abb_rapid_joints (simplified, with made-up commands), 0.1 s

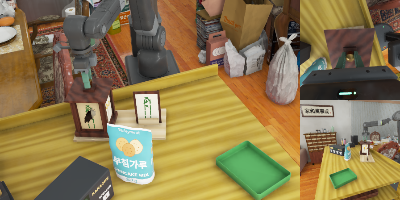R joints 27 31 65 0 85 -104, 490 -287 1091, 0 0 -100, -97 23 0, 25. Torso joints 414. Camera 1731 -189 1906, -80 8 -60, 15 99 -8
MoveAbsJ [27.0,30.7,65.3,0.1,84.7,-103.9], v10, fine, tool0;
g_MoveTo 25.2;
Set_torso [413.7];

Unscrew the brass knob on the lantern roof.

MoveAbsJ [26.6,30.9,65.4,-0.1,84.7,-133.7], v20, fine, tool0;
g_MoveTo 19.3;
